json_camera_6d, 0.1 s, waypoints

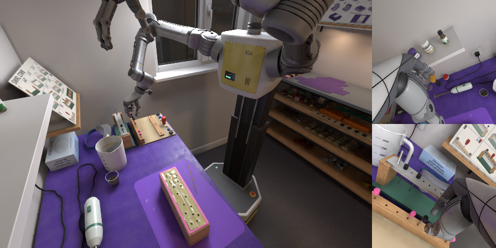R -326 -55 1079, -1 82 57, -89 25 -38, 10, tips 16 32 135, 16 69 136, 7 47 80, -11 43 71. L -149 -219 450, 1 82 58, 74 -39 54, 104, tips 9 10 133, 25 -112 135, 6 -113 135, -11 -113 131. Base. Camera 687, -1 -82 -58
{"right": {"position": [-0.326, -0.055, 1.079], "rotation": [0.457, 0.508, -0.730, -0.889, 0.249, -0.383], "gripper": 0.010, "thumb": [0.016, 0.032, 0.135], "index": [0.016, 0.069, 0.136], "middle": [0.007, 0.047, 0.080], "ring": [-0.011, 0.043, 0.071]}, "left": {"position": [-0.149, -0.219, 0.450], "rotation": [-0.667, -0.424, 0.612, 0.745, -0.394, 0.539], "gripper": 0.104, "thumb": [0.009, 0.010, 0.133], "index": [0.025, -0.112, 0.135], "middle": [0.006, -0.113, 0.135], "ring": [-0.011, -0.113, 0.131]}, "base": [0.000, 0.000, 0.000]}

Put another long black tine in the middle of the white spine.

{"right": {"position": [-0.326, -0.042, 1.080], "rotation": [0.456, 0.509, -0.730, -0.890, 0.249, -0.383], "gripper": 0.009, "thumb": [0.016, 0.033, 0.135], "index": [0.016, 0.069, 0.136], "middle": [0.007, 0.047, 0.079], "ring": [-0.011, 0.043, 0.071]}, "left": {"position": [-0.149, -0.219, 0.450], "rotation": [-0.667, -0.424, 0.612, 0.745, -0.393, 0.539], "gripper": 0.104, "thumb": [0.009, 0.010, 0.133], "index": [0.025, -0.112, 0.135], "middle": [0.006, -0.113, 0.135], "ring": [-0.011, -0.113, 0.131]}, "base": [0.000, 0.000, 0.000]}
